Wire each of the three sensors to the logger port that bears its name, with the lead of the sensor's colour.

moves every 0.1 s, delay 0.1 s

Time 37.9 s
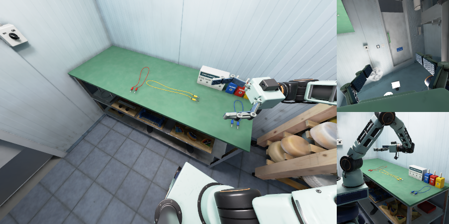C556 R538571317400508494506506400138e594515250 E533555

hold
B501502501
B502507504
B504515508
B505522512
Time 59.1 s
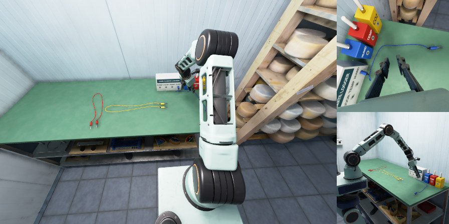C552 R544646424539589525553500415027e529534336 E496552

R514503488500518500500e498506504
R513504487500519500500e499507504
R513504488500519499500e500508505
R513504489500518499500e500508506
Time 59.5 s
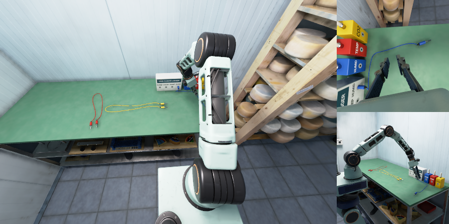C552 R550647419544589513527500404027e528536337 E496552

R513505488499518500500
R513504488500519500500
R514504488500519500500
R513505488500518500500
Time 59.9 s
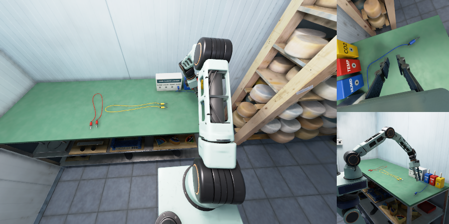C552 R556649413546589500499500400027e529540340 E496552

R513504489500518500500
R513504488500519500500
R514504488500519500500
R514504488500518500500
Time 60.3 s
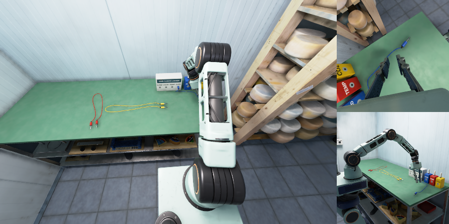C552 R561651408544589487471501404027e531543342 E496552

R513505488499518500500
R512505488499519500500
R512505489500519500500
R511505490500518500500
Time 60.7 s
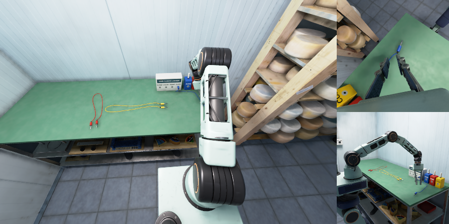C552 R567653403539589475446500416027e534548344 E496552

R508507491500518500500
R506509492500519500500e513514504
R504509493500519500500
R503510494500518500500
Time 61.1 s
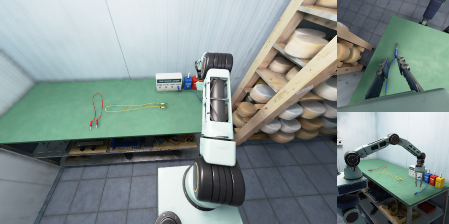C552 R571656399530589466424500435027e539553346 E496552

R501509496500516500500
R501508497500514500500
R501506497500510500500
R501503498500506500500
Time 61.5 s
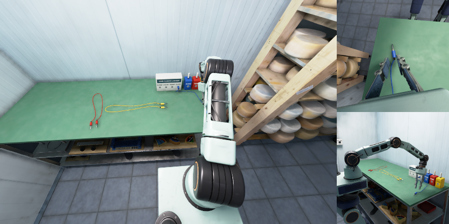C552 R571660397521589459410500455027e542559347 E496552

R500501499
hold
hold
R500502499
R501506498
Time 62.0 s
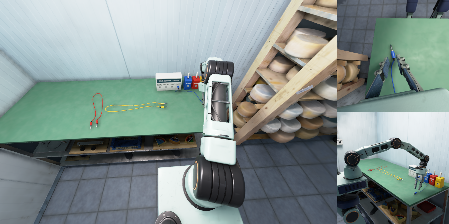C552 R572661396518589458408500460027e543561348 E496552

R502509496
R502512494500501500500
R501512494
R501511495
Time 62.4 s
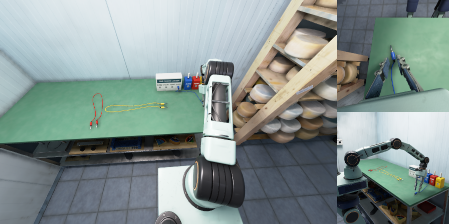C552 R572664394518589458408501461027e543561348 E496552

R502509496
R502509496
R502507497
R501505498
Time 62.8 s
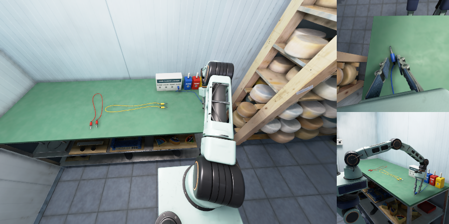C552 R573669392518589458408501461027e544562348 E496552

hold
hold
R500502499500500501490
R500502499500500500490
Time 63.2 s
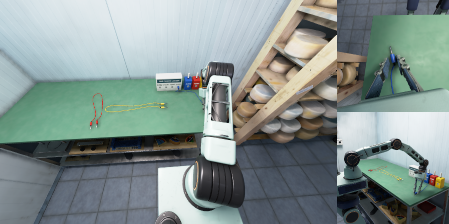C552 R573670392518589459408501461027e544562348 E496552

R499502499499500500476
hold
hold
hold
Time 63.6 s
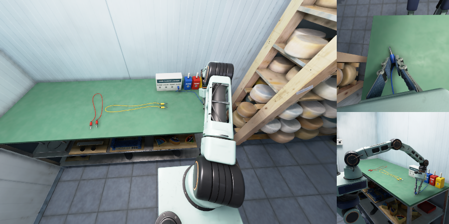C552 R573670392518589458408501461017e544562348 E496552

hold
hold
hold
hold
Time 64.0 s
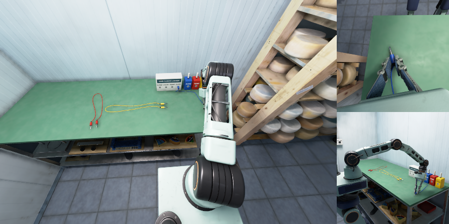C552 R573670392518589458408501461014e544562348 E496552

R499500500500499501500
R499499500500497501500
R500496501500494500500
R500491502500490499500
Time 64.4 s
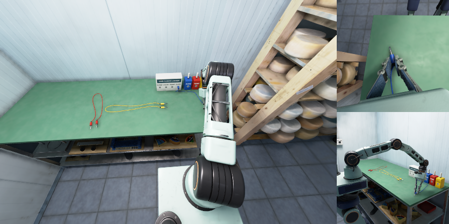C552 R573670392518589458409500459014e544562348 E496552

R499488502500486500500
R499487502500483500500
R500486503500482500500
R499486503500482500500e495479492
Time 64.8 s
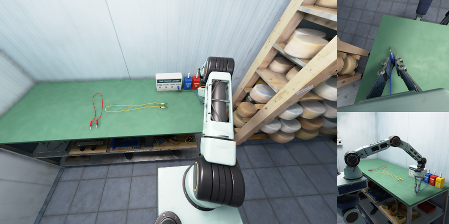C552 R573665393527589463419500442014e541555346 E496552

R499486503500481500500e496479491
R500486503500482500500
R498487503500482500500
R497488504500482500500
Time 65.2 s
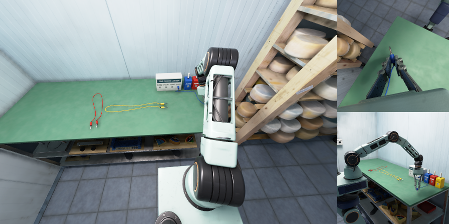C552 R573659394536589472438500422014e538546343 E496552

R496489507500481500500
R494492510500482500500
R491495512500482500500
R489497514500482500500
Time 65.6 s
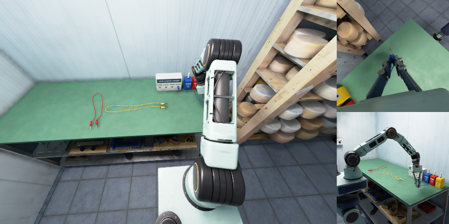C552 R571654397542589483462500407014e535540339 E496552

R488498515500482500500
R488498516500482500500
R488498516501481500500e499495497
R488498515501481500500
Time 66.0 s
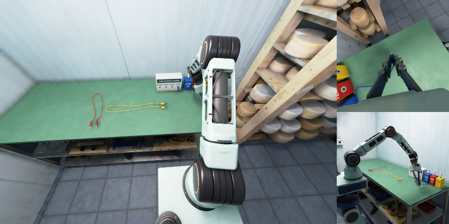C552 R566653404546589495489499401014e533537338 E496552

R489499515501482500500
R488498516500482500500
R488499515500482500500
R488499515500481500500
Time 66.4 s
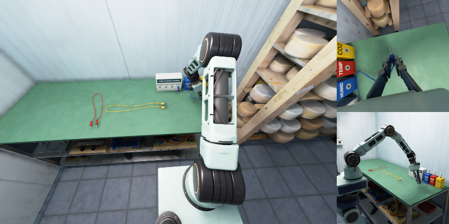C552 R561653411545589508517500401014e532535337 E496552

R487500516501481501500
R487501516501482501500
R489502515500482500500
R488502515500482500500
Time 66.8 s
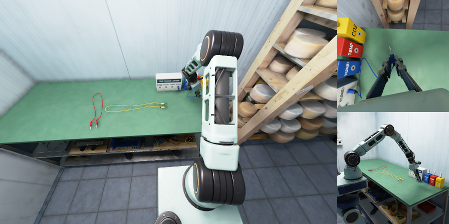C552 R555653417541589520544500410014e532534336 E496552

R487502515500482500500
R488502515501481500500
R488502516501481500500
R488501515500482501500e513503501
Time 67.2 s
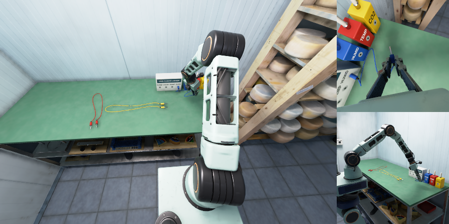C552 R550654424534589531567500426014e534535336 E496552

R488501515500482501500e515504501
R490502515501482500500e514504501
R491503513501482500500
R494505511501481500500
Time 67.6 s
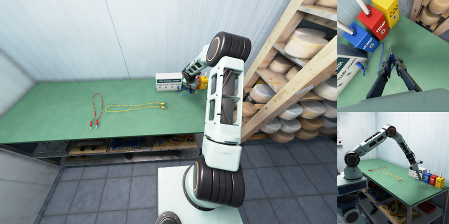C552 R545654431525589539585500447014e539536337 E496552

R496506510501481501500
R497506510500481501500
R499506510500482500500
R499506509501482500500
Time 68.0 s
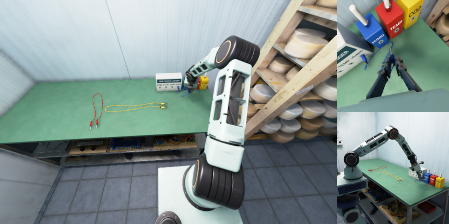C552 R543657435512589544596500473014e548540337 E496552

R499506508501483500500
R499505507501484500500
R499504506500488501500
R500503504500492501500
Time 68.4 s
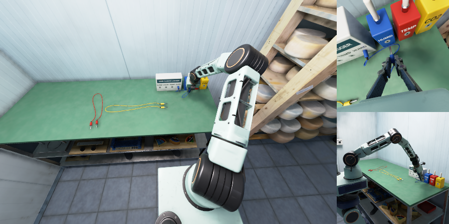C552 R543660439501589546600499499014e558546337 E496552

R500501502500495500500
hold
hold
hold
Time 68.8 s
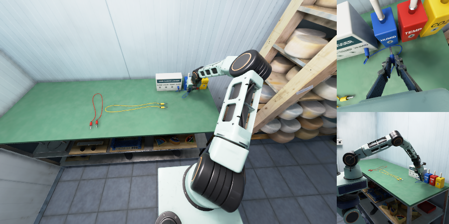C552 R543661440497589546600500507014e563550337 E496552

R501501503
R501502506499500500500
R501502507
R502502507499499500500
